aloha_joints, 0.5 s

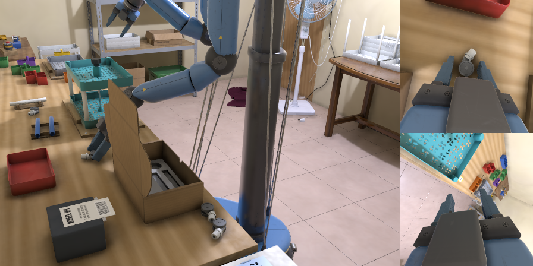R joints 5 -7 136 -15 -91 -89, 469 -308 336, 57 -31 -76, 78 -8 62, 60. L joints -10 -8 78 -35 -42 57, 473 231 22, 57 28 -77, 44 -90 0, 56. Torso joints 798. Base. Camera 175 1362 617, -4 -91 -42, -100 4 2
[-0.179, -0.144, 1.364, -0.613, -0.728, 0.996, 0.59, 0.086, -0.124, 2.367, -0.265, -1.581, -1.561, 0.64, 0.798, 0.000, 0.000, 0.000]

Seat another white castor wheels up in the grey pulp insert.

[-0.180, -0.144, 1.362, -0.613, -0.727, 0.996, 0.27, 0.204, -0.006, 2.220, 0.025, -1.610, -1.240, 0.60, 0.798, 0.000, 0.000, 0.000]
